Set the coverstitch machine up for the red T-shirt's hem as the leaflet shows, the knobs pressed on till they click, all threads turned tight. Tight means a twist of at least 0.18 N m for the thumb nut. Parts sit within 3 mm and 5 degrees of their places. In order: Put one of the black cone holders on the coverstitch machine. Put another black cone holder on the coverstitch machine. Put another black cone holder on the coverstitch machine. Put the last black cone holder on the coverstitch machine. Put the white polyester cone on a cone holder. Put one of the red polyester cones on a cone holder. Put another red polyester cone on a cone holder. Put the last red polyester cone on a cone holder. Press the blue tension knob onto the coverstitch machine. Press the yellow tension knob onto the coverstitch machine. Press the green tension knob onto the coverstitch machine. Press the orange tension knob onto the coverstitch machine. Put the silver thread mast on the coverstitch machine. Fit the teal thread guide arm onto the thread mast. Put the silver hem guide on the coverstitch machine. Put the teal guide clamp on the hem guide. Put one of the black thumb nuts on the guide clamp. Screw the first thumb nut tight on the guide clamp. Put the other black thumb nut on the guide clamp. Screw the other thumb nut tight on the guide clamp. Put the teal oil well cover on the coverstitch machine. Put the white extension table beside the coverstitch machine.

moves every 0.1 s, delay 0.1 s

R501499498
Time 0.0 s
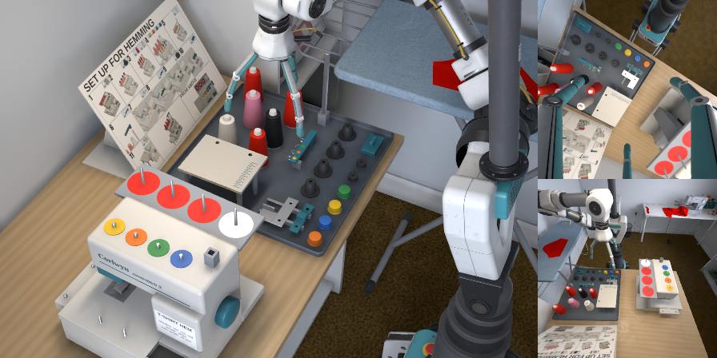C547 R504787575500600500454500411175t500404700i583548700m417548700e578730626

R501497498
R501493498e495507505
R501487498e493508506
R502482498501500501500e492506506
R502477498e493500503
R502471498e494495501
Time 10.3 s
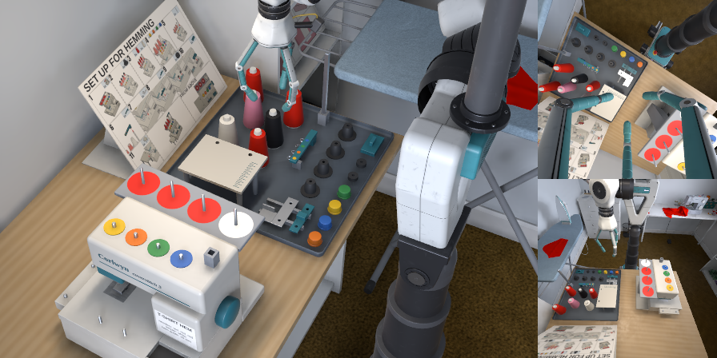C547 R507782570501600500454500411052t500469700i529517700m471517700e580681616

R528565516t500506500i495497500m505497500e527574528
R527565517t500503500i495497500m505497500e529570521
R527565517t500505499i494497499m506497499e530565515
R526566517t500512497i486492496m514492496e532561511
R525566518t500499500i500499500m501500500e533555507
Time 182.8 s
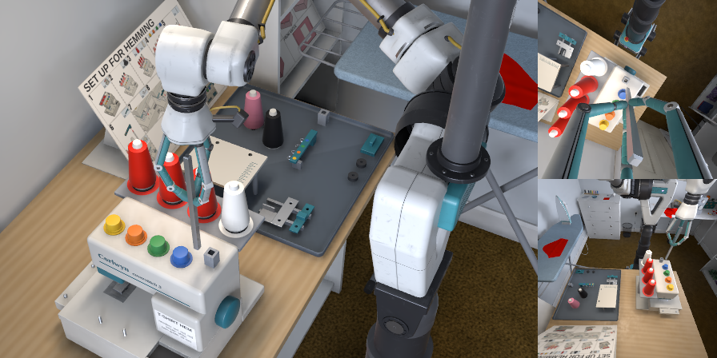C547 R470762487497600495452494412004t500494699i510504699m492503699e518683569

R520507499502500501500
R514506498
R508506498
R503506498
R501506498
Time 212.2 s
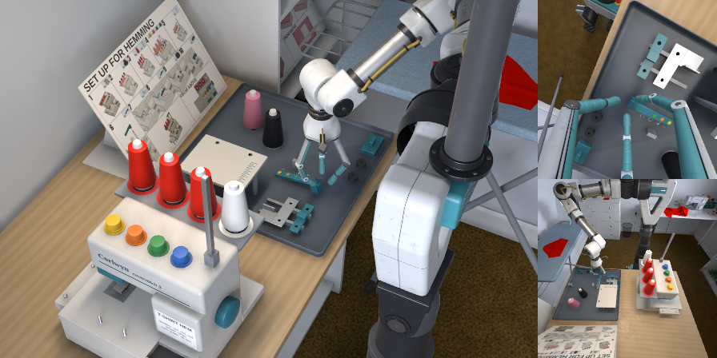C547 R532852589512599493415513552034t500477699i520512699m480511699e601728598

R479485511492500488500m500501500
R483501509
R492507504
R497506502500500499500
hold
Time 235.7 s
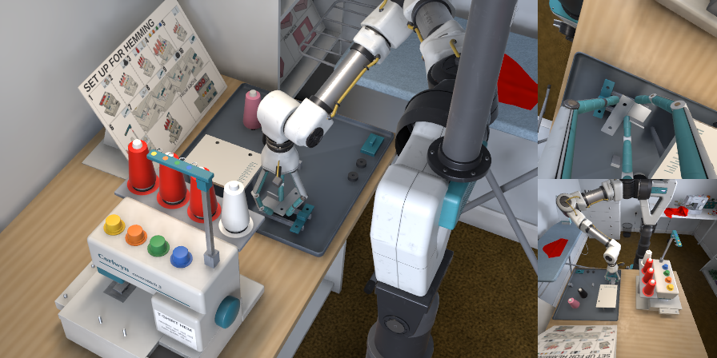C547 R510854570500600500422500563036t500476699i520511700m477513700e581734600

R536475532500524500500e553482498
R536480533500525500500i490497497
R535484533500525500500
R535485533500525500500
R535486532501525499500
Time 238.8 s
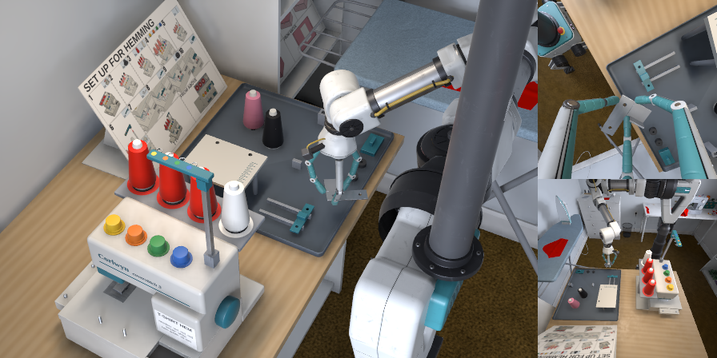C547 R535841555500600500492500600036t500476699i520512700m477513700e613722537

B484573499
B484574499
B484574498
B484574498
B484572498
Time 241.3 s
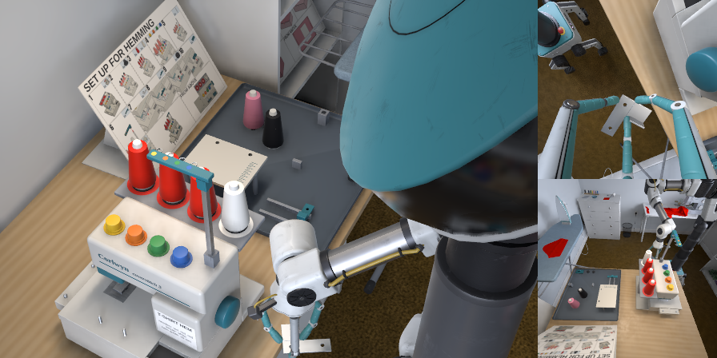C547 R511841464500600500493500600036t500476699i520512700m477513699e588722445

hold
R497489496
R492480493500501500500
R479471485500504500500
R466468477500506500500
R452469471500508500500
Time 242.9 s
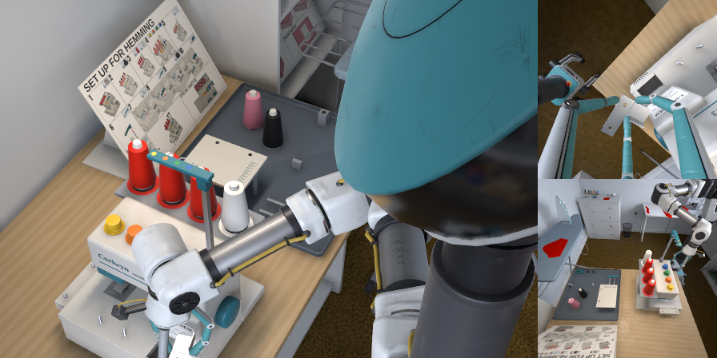C547 R454822448501600500526500596036t500476699i520512700m477513699e542725458

R440504536500512501500e444505496
R445506543500512501500e448504494
R449508547501511501500
R452511550501511501500
R455514551501510501500
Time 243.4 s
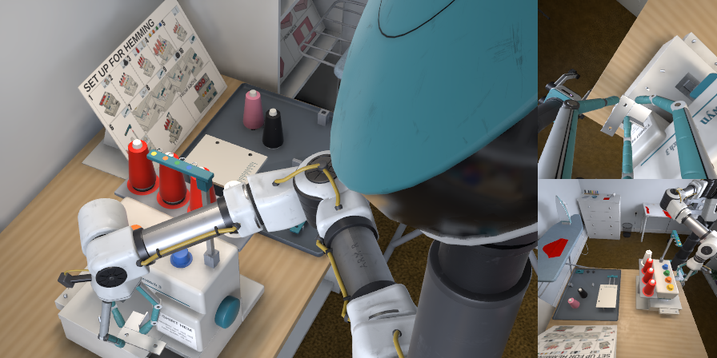C547 R431825465500600499542501591036t500476699i520512700m477513699e520727456

R459520550501510501500
R465525545501508500500
R476528533501506500500i490498497
R486526520e468518481
R495518508e481511489
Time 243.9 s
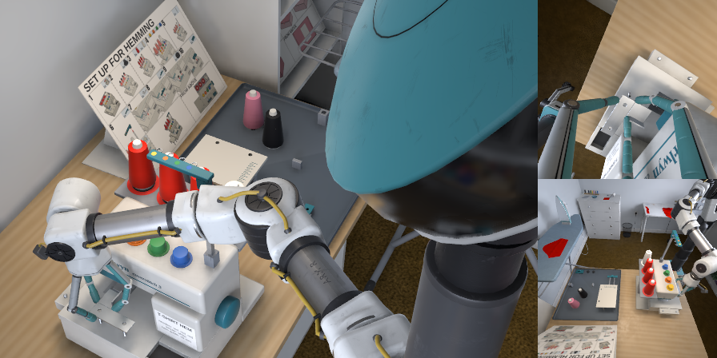C547 R418836482501600499551501586036t500476699i520512700m477513699e500735448

hold
R501502499
hold
R501498499501500500500
hold
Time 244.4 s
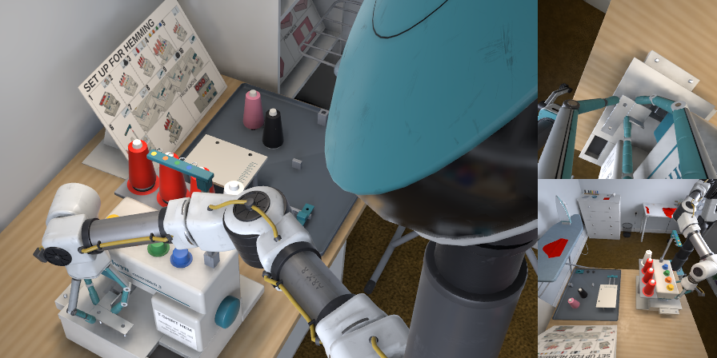C547 R417838483500600500551500586036t500476699i520512699m477513699e498736447

hold
R501498498
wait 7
R501498497499499499500
R501498496498498499500
R500498496498498498500
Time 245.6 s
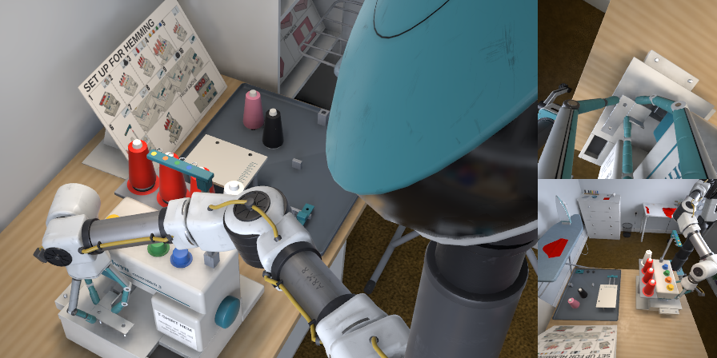C547 R418838483501600499551500586036t500476699i520512699m477513699e498736447

R500499496498498498500
R500500497
R501502498499499499500
R501503498
R502504499
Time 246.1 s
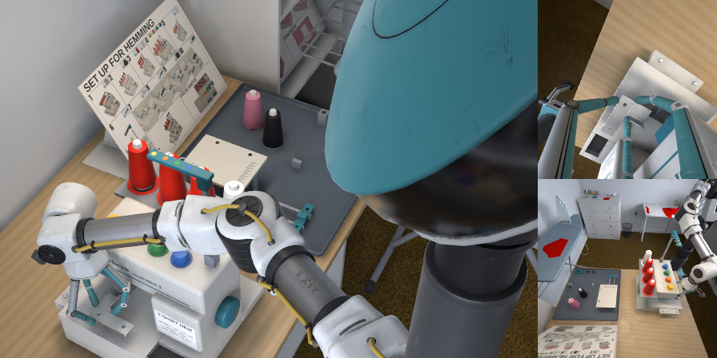C547 R418839482503600497549501587036t500476699i520512699m477513699e495737445

R501505498
R501504498
R501502498
hold
hold
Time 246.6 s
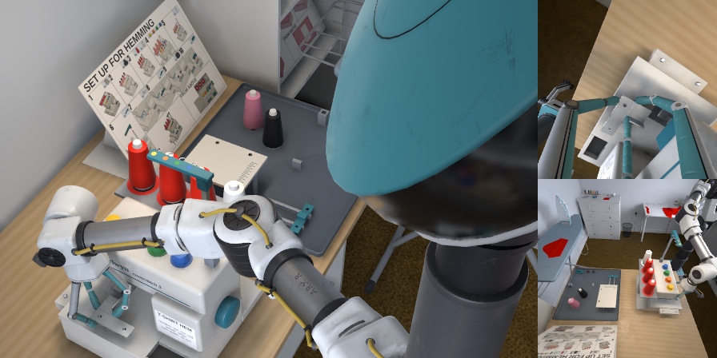C547 R418841482503600497549501587036t500476699i520512699m477514699e495738445

R501496499
R501492498
R501487498m513496496
R501485498
R501488498
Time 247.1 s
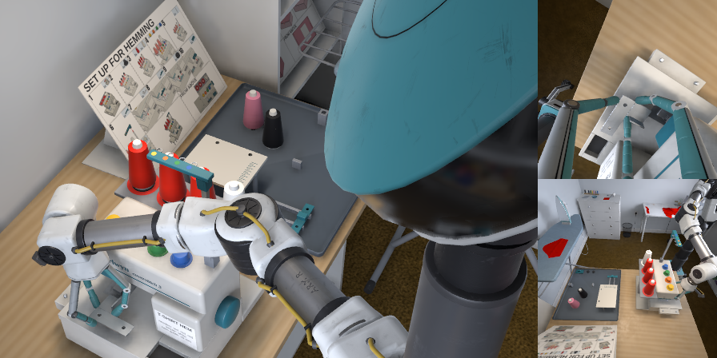C547 R418838482503600497549501587036t500476699i520513699m478514699e496737446

hold
hold
hold
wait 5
R501499499501501501500
R501500498502501502500
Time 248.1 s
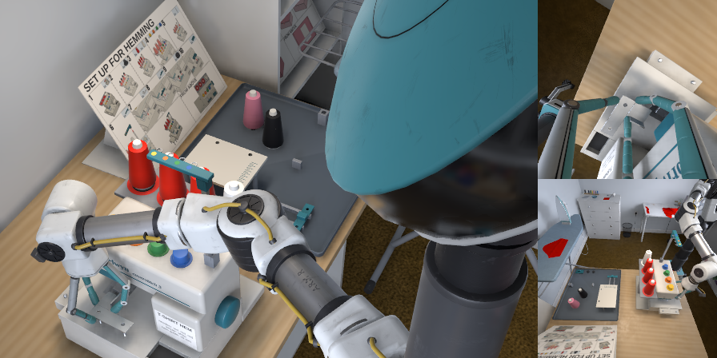C547 R418837482503600497549501587036t500476699i520513699m478514699e496736446

R501501498503502503500
R501501497503502503500
R501502498
R501503498501501502500
R501504498
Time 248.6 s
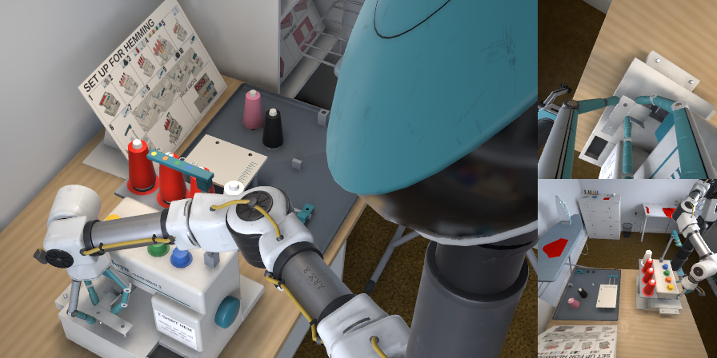C547 R417839482499600500551500586036t500476699i520513699m478514699e499736447

R501504498
R501504499
R501504499
hold
R500501498
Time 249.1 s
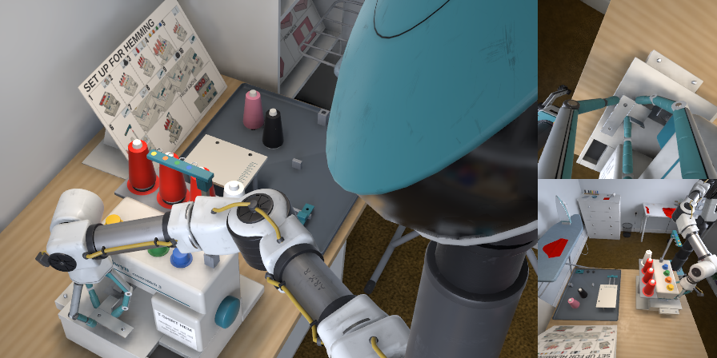C547 R417841482499600500551501586036t500476699i520513699m478514699e499738447

Ri489496497m512496497
hold
hold
R501498498501498501500
R502498498502497503500
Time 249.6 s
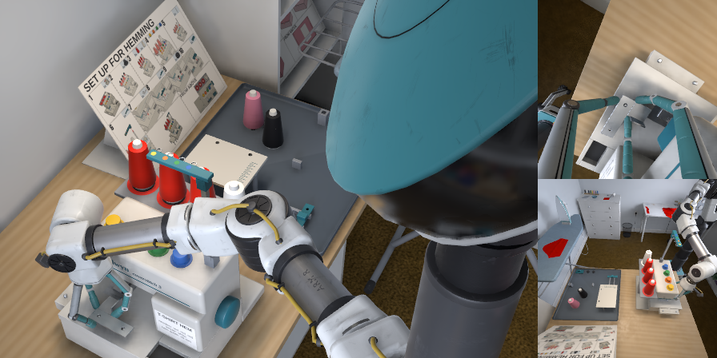C547 R417842482498600500551501586036t500477699i520512699m478514699e499738447

R502498498502498503500
R502498498502501503500i489497497
R501499498501504502500
R501500498501505501500
R501500498501502501500
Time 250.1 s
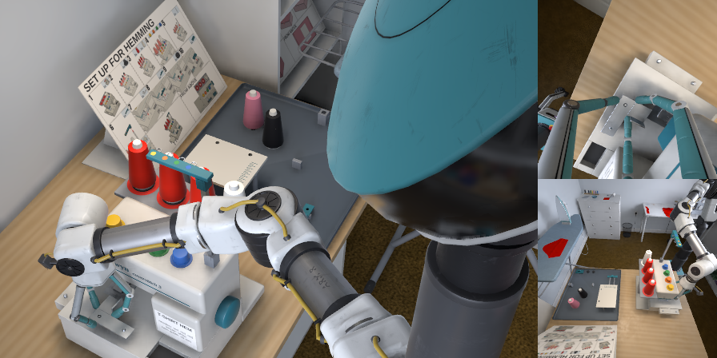C547 R417842482495600502552501585036t500477699i521512699m478515699e503738449

R501500498500499500500m511494497
R501503498500498500500
R500506498
R500506498
hold
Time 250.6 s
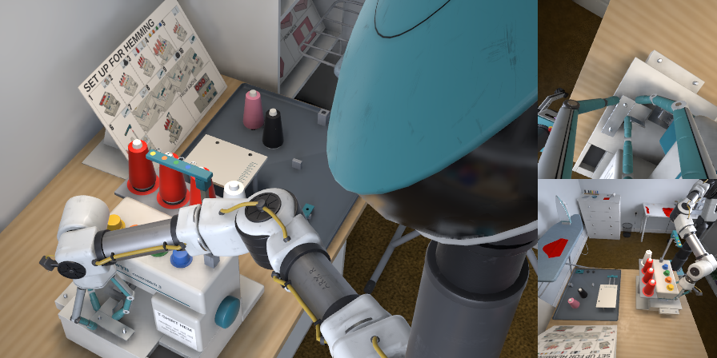C547 R417844482495600502551501586036t500476699i520512699m478514699e502739448

hold
hold
R501499498500499500500t500503499i492498498m508496498
Rt500501500i497499500m503499500
Rt500499500i501500500m499500500
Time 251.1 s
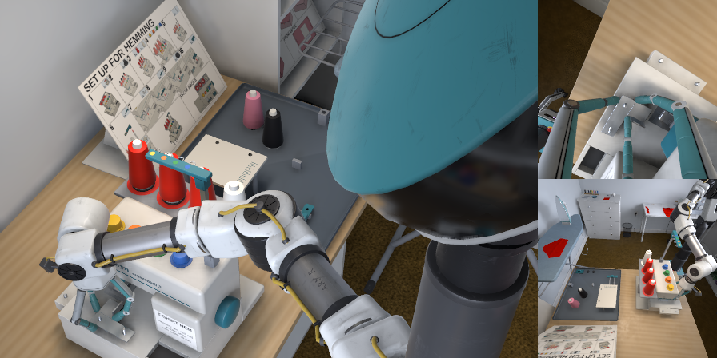C547 R417844482495600502550501586037t500476699i521512700m478514699e502739448

Rt500498500i501501500m499501500e496499498
R501498499500501500500t500498500i501501500m498501500
R501496499t500497500i501501499m497501500
R501488499t500497500i502501499m496502500
R502479498t500497500i503502500m498501500
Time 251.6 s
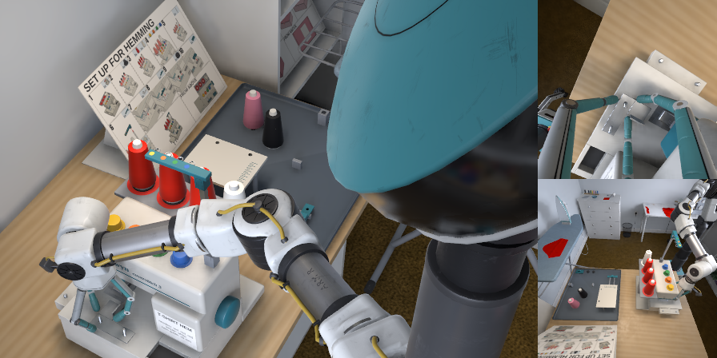C547 R417843482495600502551501586045t500472699i524514699m474516699e502738448

R505470494501499500500m499499500
R511464488501497500500t500498500i502501500
R520457480501493500500i501500500m500499501
R530451474500489499500e543474517
R537448470500486499500e547472517
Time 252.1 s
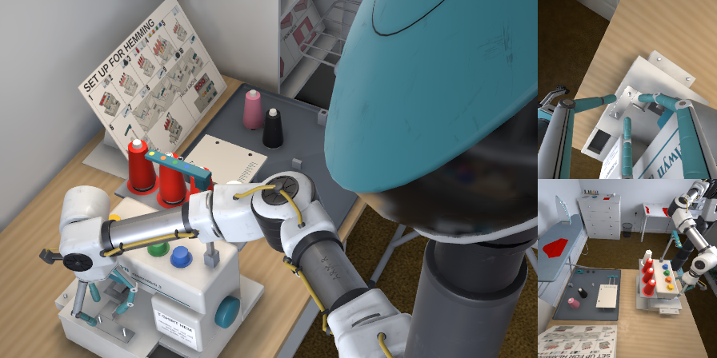C547 R422830478495600503546500589048t500470699i526515699m474515700e512731453

R542447469500484499500
R546450469500483499500
R548450471500482499500
R552453475500481498500
R556456478500480498500
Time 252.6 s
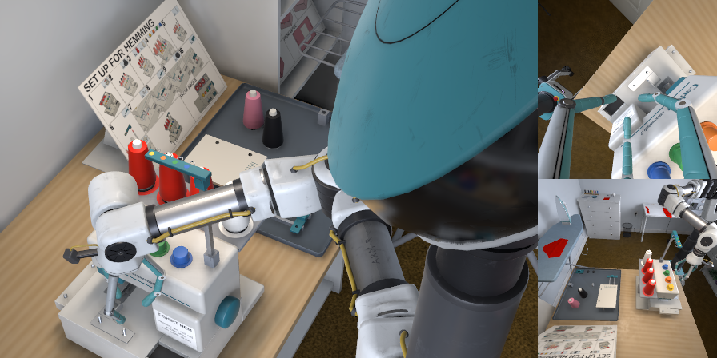C547 R440810467495600503524498597048t500469699i526515699m474515700e535721458

R561462484500479498500e560489500
R564467490500479498500e563492495
R568474497500479498500e565495491
R569481504500479498500
R570488512500478498500
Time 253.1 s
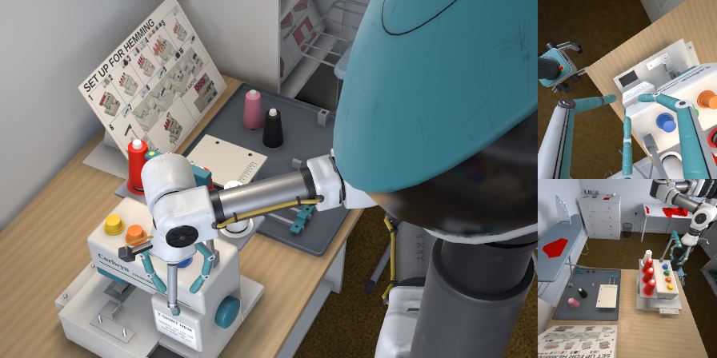C547 R468797464496600502492497600048t500469699i526515699m474515700e560718456

R569494519500478498500
R566500527500478498500
R563505533500478498500
R558509540500477498500
R554512545500477498500
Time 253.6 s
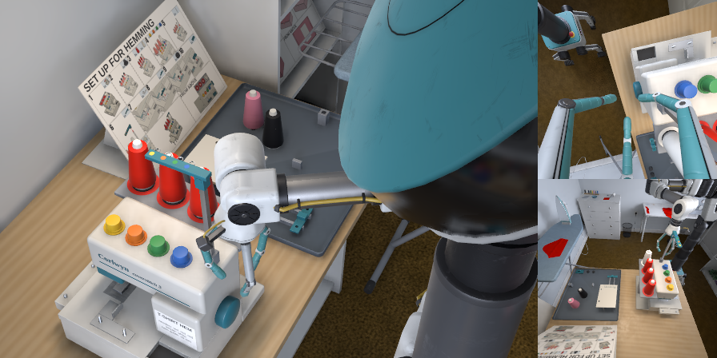C547 R492798474497600501465498594048t500469699i526515699m474515700e582720449

R548514551500477498500
R542516555501478499500
R536519559501478499500
R531520561501479499500
R526522562501479499500
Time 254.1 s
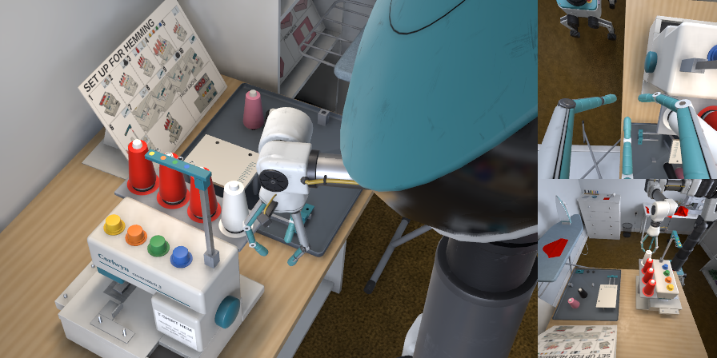C547 R509805497498600500438499579048t500469699i526515699m474515700e587720446

R522523563501480499500
R518526563501480499500
R515528563501481499500
R512532562501482499500e448506520
R509536559501483500500e439508519
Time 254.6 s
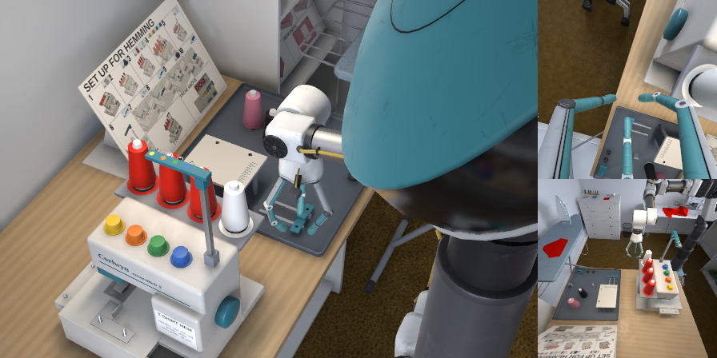C547 R516818525499600499418500557048t500469699i526515699m474515700e574722452

R507541552502484500500
R505544543502485500500
R503541528
R502535515
R501521504
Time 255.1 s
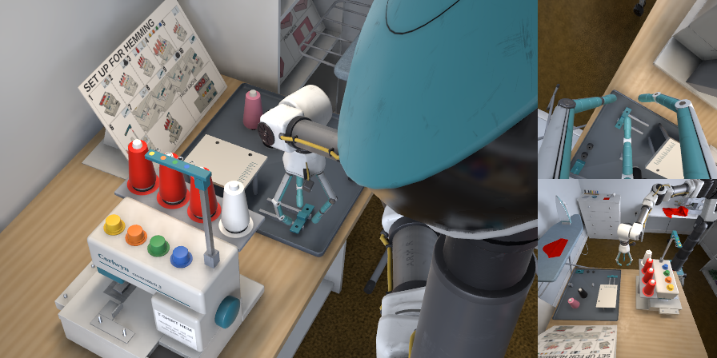C547 R518834539499600499410500544048t500469699i526515699m474515700e551728457

hold
R501501497
hold
hold
hold
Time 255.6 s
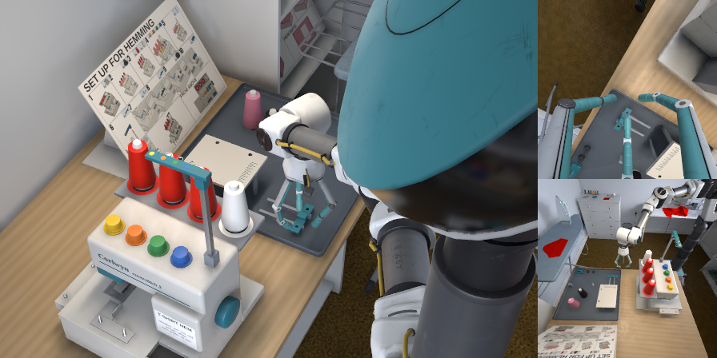C547 R518837540499600500410500544048t500469699i526515699m474515700e549730457

B503497500
B511489500
B523478500
B533467500
B539461500
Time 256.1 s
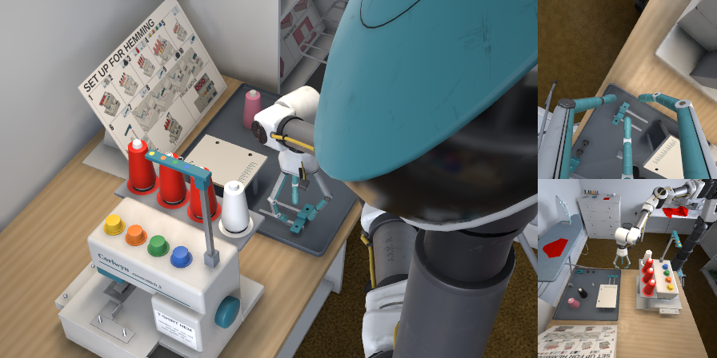C547 R514836549499600501410499544048t500469699i526515699m474515700e544731468

B540460501
B537464501
B529473500
B518485500
hold
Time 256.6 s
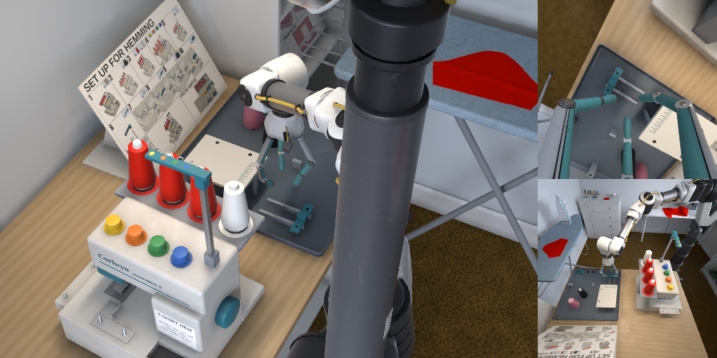C547 R508839575499600499410500544048t500469699i526515699m474515700e539730490

R499490489
hold
R500495492500499499500
R501499495
hold
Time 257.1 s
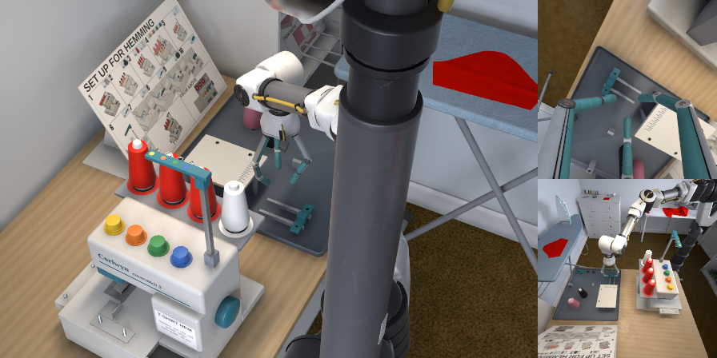C547 R507836571500600500410500543048t500469699i526515699m474515700e539729490

hold
R502499498
R500498498
R499498498
hold
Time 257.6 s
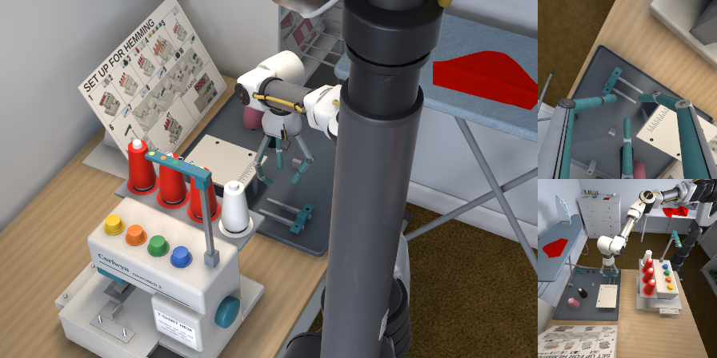C547 R508837572500600500410500543048t500469699i526515699m474515700e538730490

hold
hold
R503491495
R508485493t500502501i498499500m503498500
R519484487500501500500t500504501i496498500m504497500
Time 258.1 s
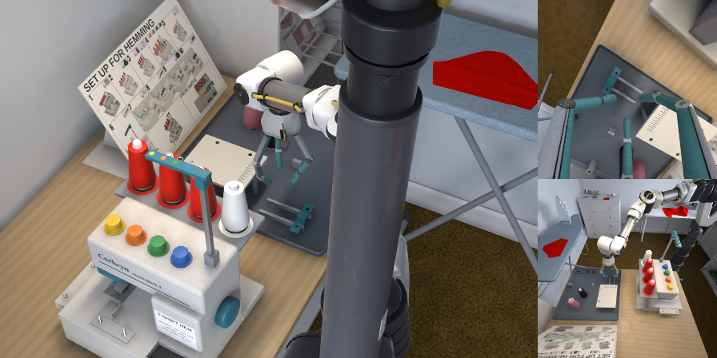C547 R508835572500600500410500543045t500471700i525515699m475514700e540729490

R530491481500502500500t500505500i496498500
R536509478500503500500t500504499i495497499m506497499
R534527479500503501500t500501500i499499500m501500500
R526540484500503500500
R516544489
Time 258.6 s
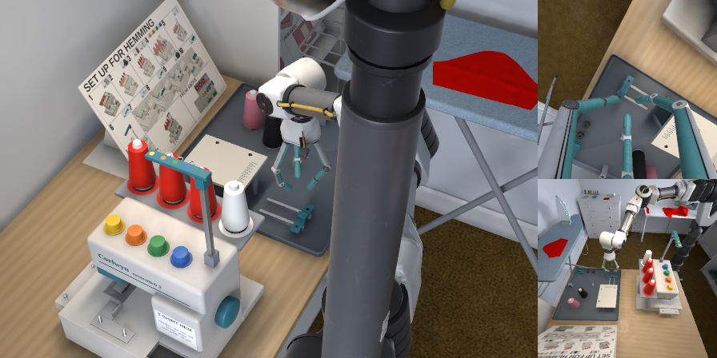C547 R520840565500600500411500546037t500474700i521512699m479512700e554728488

R508539493501502500500
R503530495
R502517497
hold
R500501497500500500500
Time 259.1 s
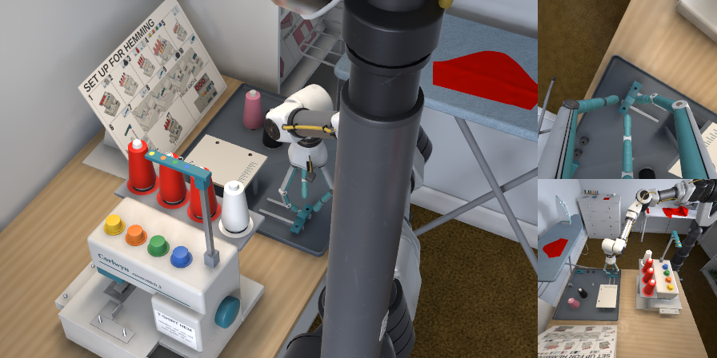C547 R522852565500600500412500548037t500474700i522512699m479512700e550732488

R500498497
hold
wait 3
R501508498500499500500
R501518498500498500500t500503500i498499500m503498500e474516502
R501526497500497500500t500506500i496498500m505497500
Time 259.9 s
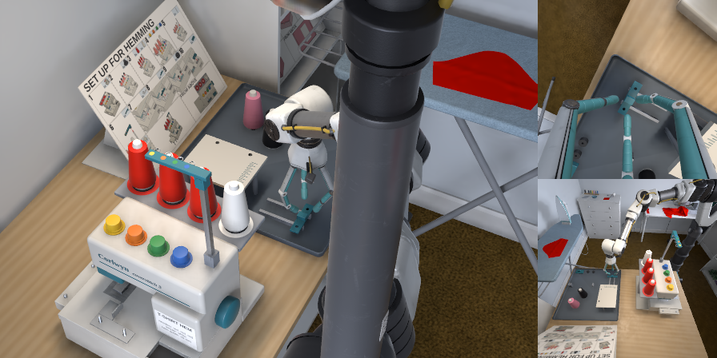C547 R522854565500600500412500547037t500475700i521512699m479512700e548734488

R500526498500497500500
R501517497t500506500i496498500m505497500
Rt500506500i496498500m505497500
Rt500506500i496498500m505497500
Rt500506500i496498500m505497500
